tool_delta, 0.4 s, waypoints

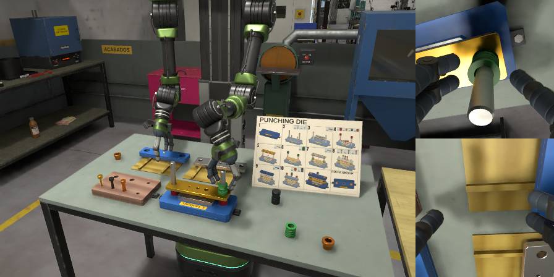R -198 568 1161, 0 100 1, 31 -1 95, 81, tips 0 -50 145, 12 49 147, -12 48 147. L 38 545 881, -4 100 4, 76 6 -65, 48, tips 0 34 146, 12 -32 146, -12 -32 147. Base. Camera 1540, -1 40 92, 100 2 0

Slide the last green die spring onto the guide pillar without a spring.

R500500500500500500501t500500500i500500500m500500500 L489515422500500505504t500502500i500498500m500498500 B500500500
